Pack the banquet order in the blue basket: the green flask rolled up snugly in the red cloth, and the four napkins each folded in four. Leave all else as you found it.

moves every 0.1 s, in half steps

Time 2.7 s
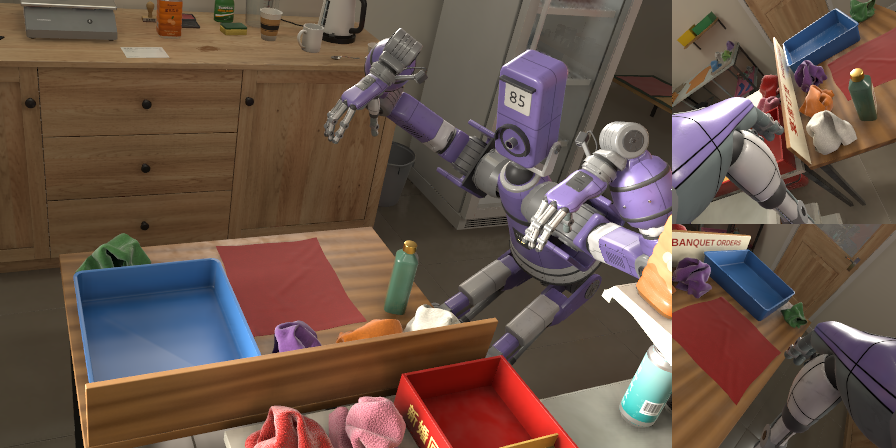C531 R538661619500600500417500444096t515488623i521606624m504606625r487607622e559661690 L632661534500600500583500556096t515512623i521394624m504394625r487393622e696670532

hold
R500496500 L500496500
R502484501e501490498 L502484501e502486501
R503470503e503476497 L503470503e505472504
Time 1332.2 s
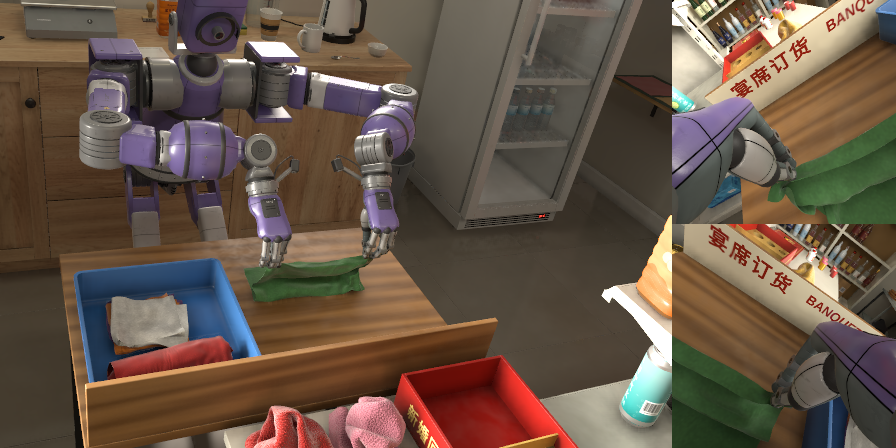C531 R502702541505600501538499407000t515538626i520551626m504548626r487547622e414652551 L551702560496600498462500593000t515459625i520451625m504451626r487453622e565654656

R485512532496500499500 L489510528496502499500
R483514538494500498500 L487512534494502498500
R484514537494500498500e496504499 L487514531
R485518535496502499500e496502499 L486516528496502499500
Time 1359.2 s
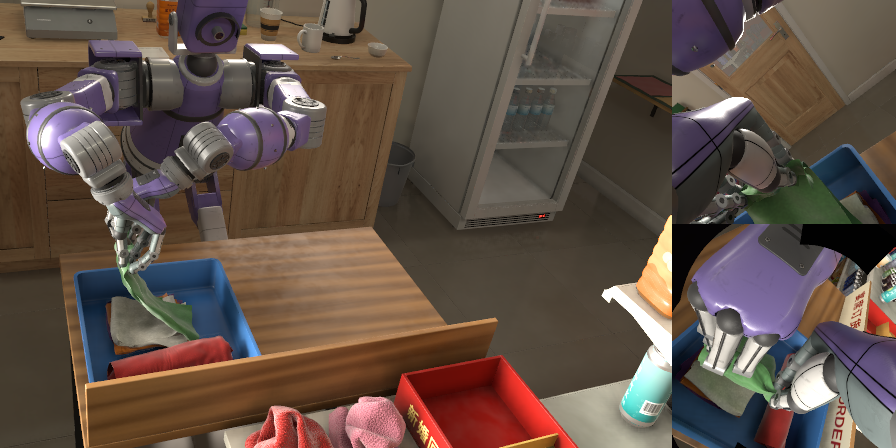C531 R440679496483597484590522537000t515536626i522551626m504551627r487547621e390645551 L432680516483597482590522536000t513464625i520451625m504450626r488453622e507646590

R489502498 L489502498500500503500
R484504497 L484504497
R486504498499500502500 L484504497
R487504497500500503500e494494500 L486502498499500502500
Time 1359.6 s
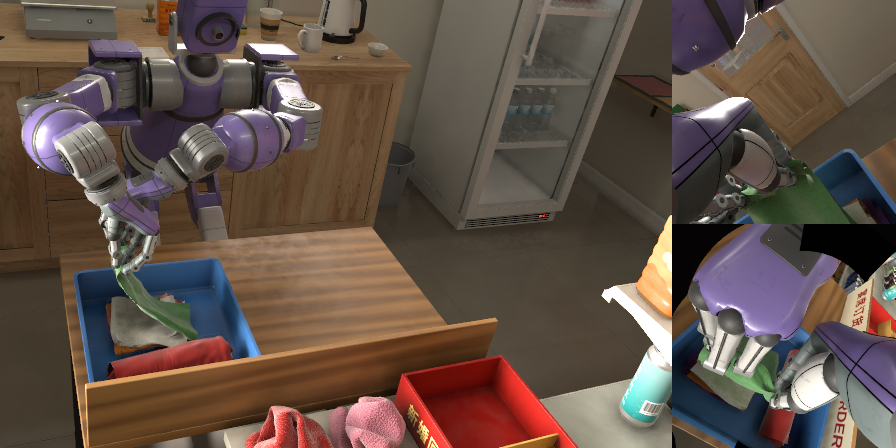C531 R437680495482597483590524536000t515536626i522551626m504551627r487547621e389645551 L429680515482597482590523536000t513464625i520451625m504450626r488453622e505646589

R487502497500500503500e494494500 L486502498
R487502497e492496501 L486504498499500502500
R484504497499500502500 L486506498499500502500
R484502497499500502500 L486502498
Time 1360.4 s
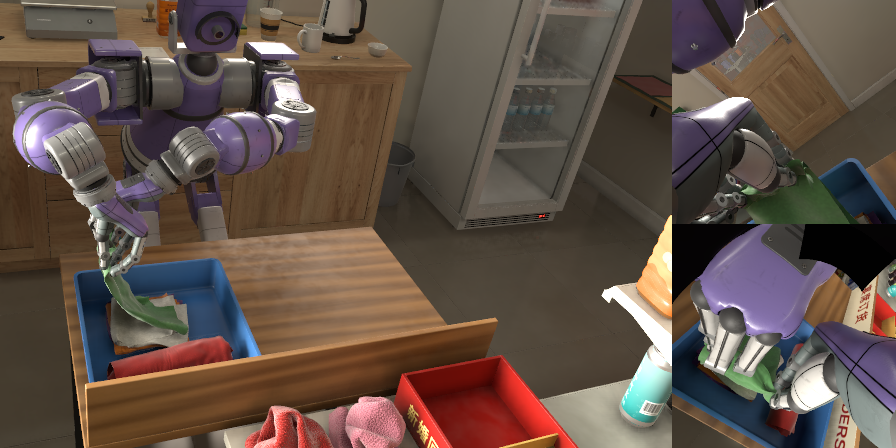C531 R433681494480596482590525536000t515536626i522551626m504551627r487547621e386644551 L425681514480596481590526536000t513464625i520451625m504450626r488453622e501648588

hold
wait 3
R500490500 L500490500
R500480500501500498500 L500480500
R501474498 L500472500
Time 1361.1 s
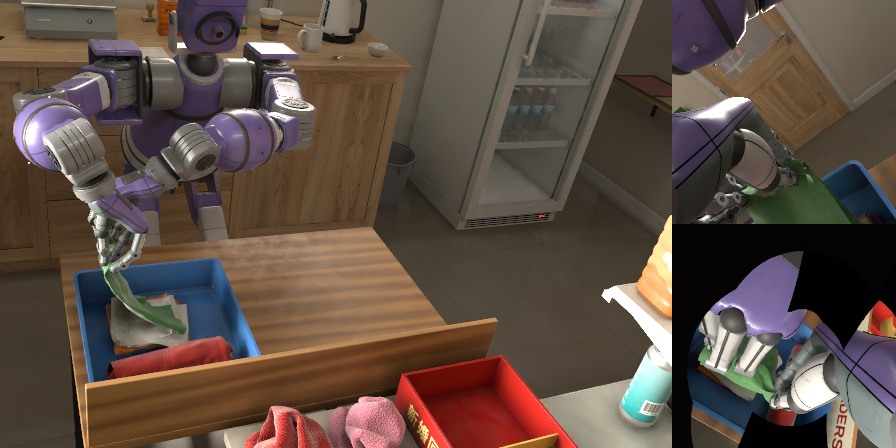C531 R432678494481597483590524536000t515536626i522551626m504551627r487547621e387643551 L425679514480596481589526536000t513464625i520451625m504450626r488453622e501647588

R501474498501500496500 L500474500
R501476498501500496500 L502474501
R500476500501500496500 L503474500
R502474501503500497500 L503474500
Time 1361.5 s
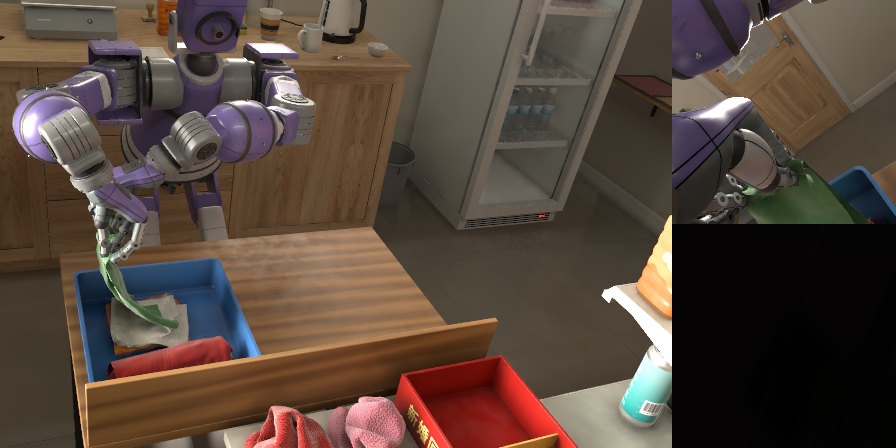C531 R433673494483597484591522537000t515536626i522551626m504551627r487547621e388641552 L425673514480596481590526536000t513464625i520451625m504450626r488453622e500644589

R502474501503500497500 L502476501
R504476501 L502476501
R504476501500500497500 L504474501500500497500
R506476502500500497500 L506474502
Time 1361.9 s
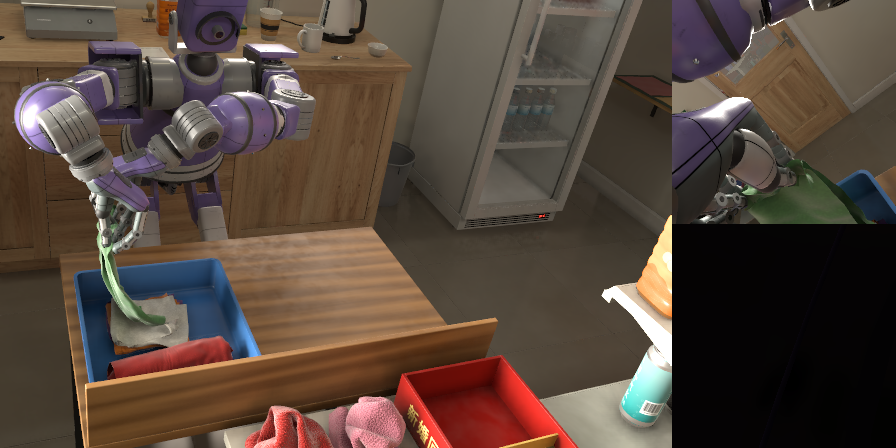C531 R434668494485598485591519537000t515536626i522551626m504551627r487547621e391639552 L426668515481596481590525536000t513464625i520451625m504450626r488453622e500642589

R506476502501500496500 L507474504e502478504
R509476502 L510476504
R507478504501500498500 L509478502501500498500
R506484502 L504484501
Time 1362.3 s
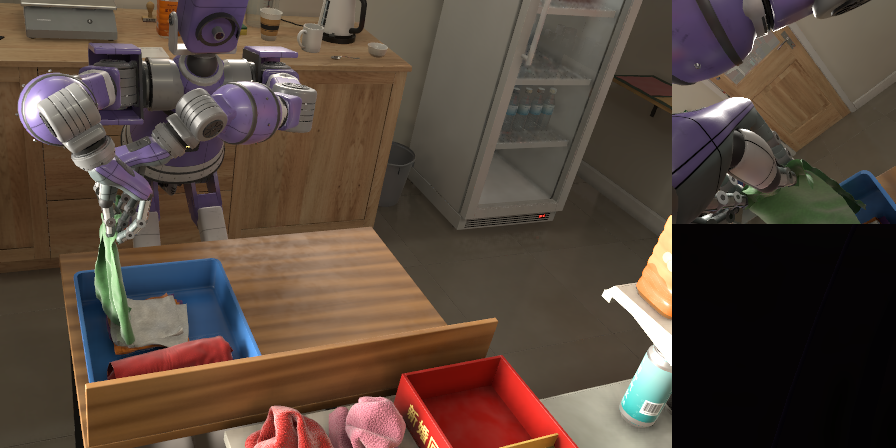C531 R435663495487598485591518537000t515536626i522551626m504551627r487547621e394636552 L428663515482596481590524536000t513464625i520451625m504450626r488453622e500638590

R502494501
hold
hold
hold
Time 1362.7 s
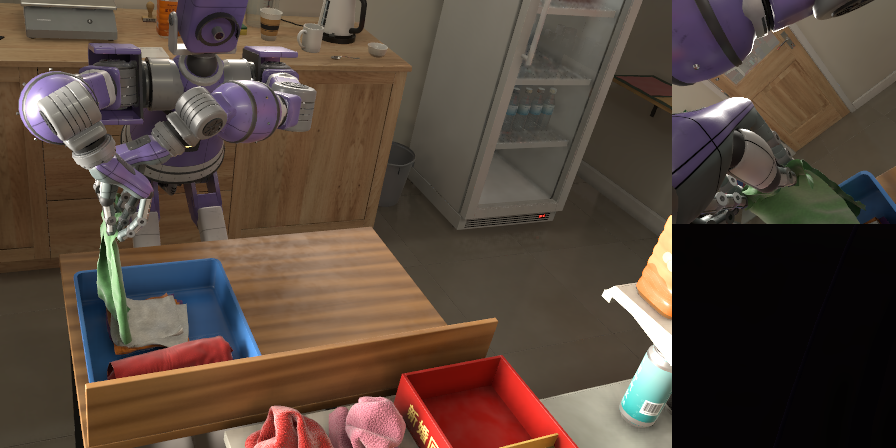C531 R435663495487598485591518537000t515536626i522551626m504551627r487547621e394636552 L428663515482597481590524536000t513464625i520451625m504450626r488453622e500637590

hold
hold
hold
hold
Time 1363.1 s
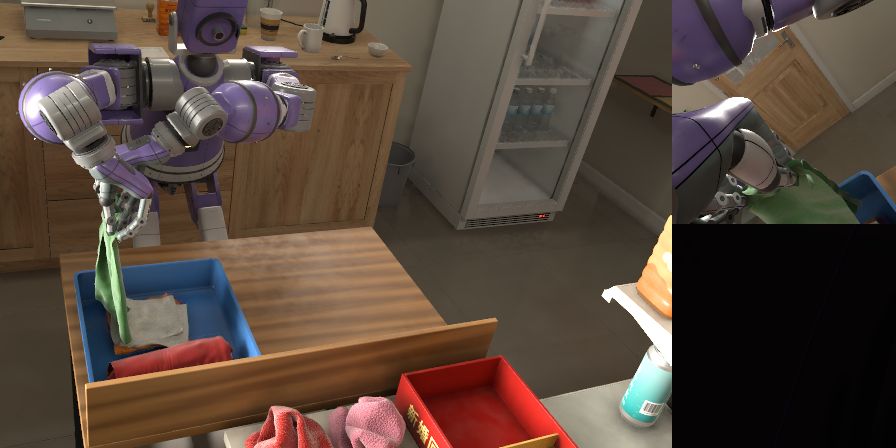C531 R435663495487598485591518537000t515536626i522551626m504551627r487547621e394636552 L427663515482597481590524536000t513464625i520451625m504450626r488453622e500637590

hold
hold
hold
hold
hold
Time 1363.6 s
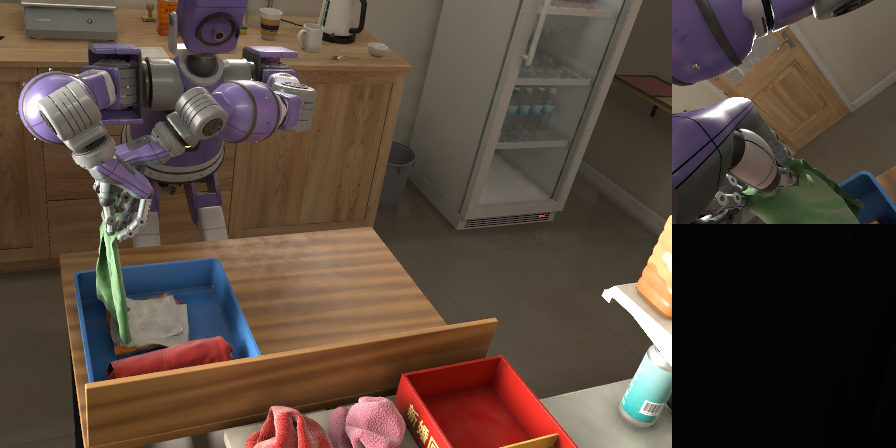C531 R435663495487598485591518537000t515536626i522551626m504551627r487547621e394636552 L427663515482597481590524536000t513464625i520451625m504450626r488453622e500638590

hold
hold
R494494498493498499500 L496494499493498499500
R490488496487498499500 L489488498489496498500
R484488497486498498500e458496506 L484488497487496497500
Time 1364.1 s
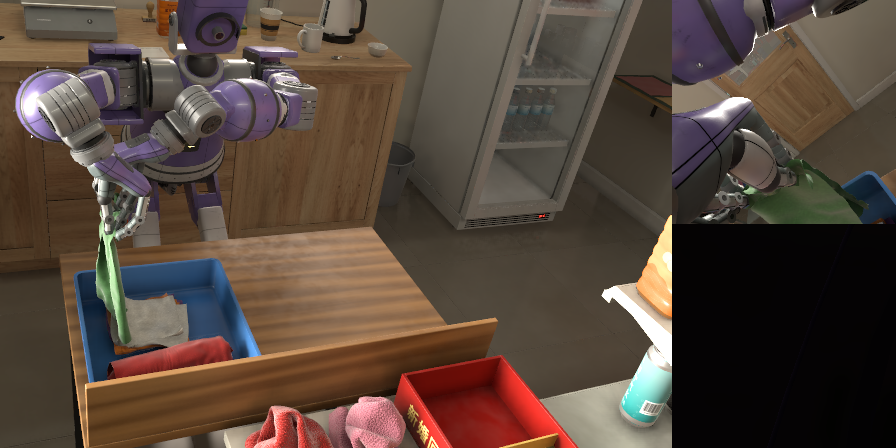C531 R434662495487597481591519537000t515536626i522551626m504551627r487547621e391636552 L427662515483596477590525537000t513464625i520451625m504450626r488453622e500636590

R484492497486498498500 L484492497487498497500
R484498497 L485498495490498499500
R485504495496498499500 L485504495494498500500
R488508495 L488506495496498502500
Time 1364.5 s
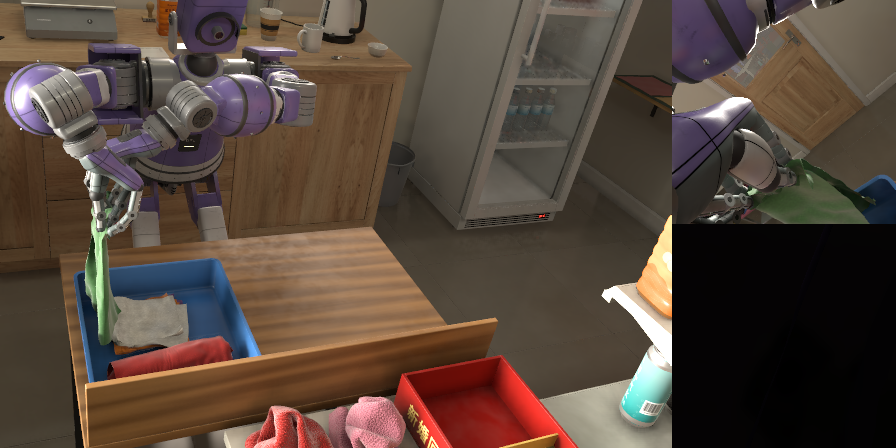C531 R431661494489596474591521537000t515536626i522551626m504551627r487547621e385636553 L424661514484594470589526536000t513464625i520451625m504450626r488453622e500635590

R491510495498500499500 L490510496
R497512497 L496514499
R502516501502500501500 L502518501502502501500
R507516504 L509516502
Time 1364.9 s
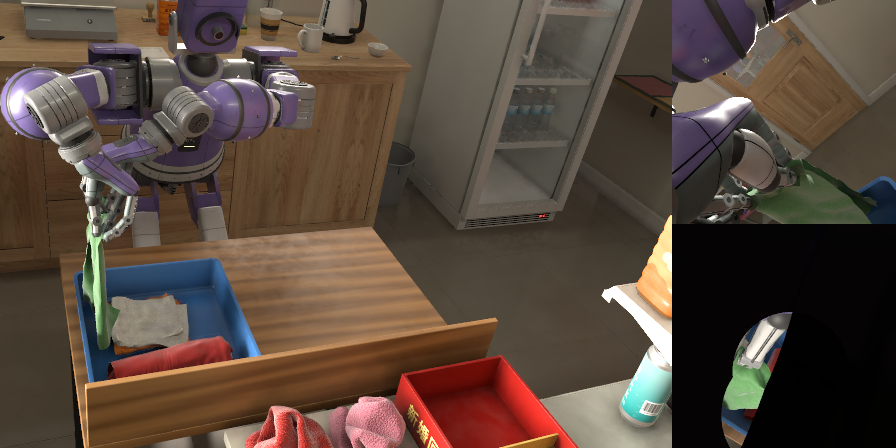C531 R430663493489596474591520537000t515536626i522551626m504551627r487547621e383638553 L422664513484594470589527536000t513464625i520451625m504450626r488453622e500637590

R512514505504500501500 L511512502504502501500
R519510506504502498500 L519508506506500500500
R525506508505502497500 L525506508507500498500
R528506511505500497500 L529506512505500497500
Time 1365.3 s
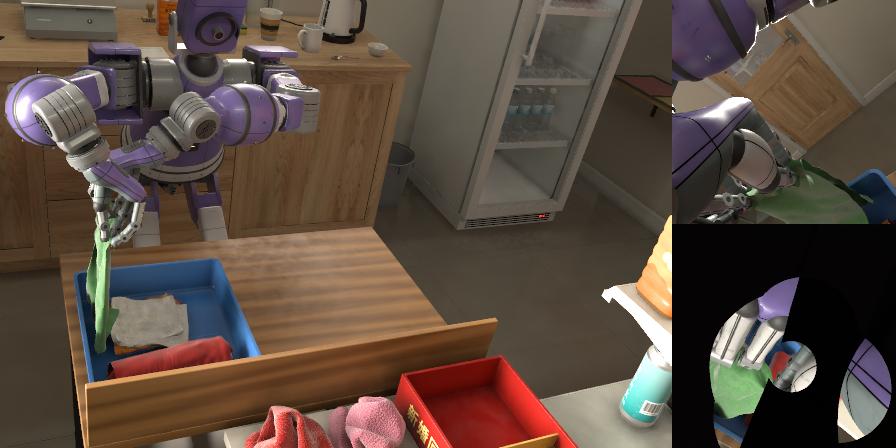C531 R434666494489597477591519537000t515536626i522551626m504551627r487547621e385639553 L426666514484595473589526537000t513464625i520451625m504450626r488453622e503638590

R528506511507500498500 L526506512505502497500e520492507
R528508511505500497500 L528506511505502497500
R526508509505500497500 L526506509505502497500
R523508510505500497500 L526508509505500497500
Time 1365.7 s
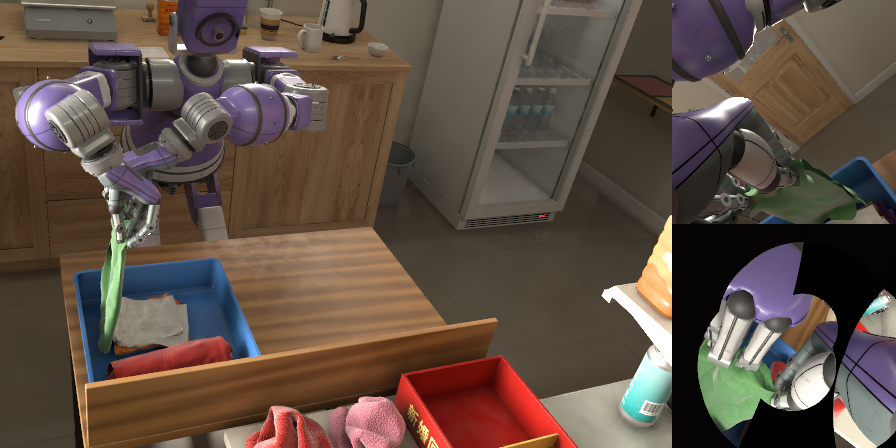C531 R439667497491598481591515537000t515536626i522551626m504551627r487547621e387640552 L432667517485596477590523536000t513464625i520451625m504450626r488453622e507637591

R526508509505500497500 L525510508507500495500
R526510509504502495500 L526512509507500495500
R526512509504502495500 L526512509505502494500
R523516510505500497500e503504500 L526516509505502494500
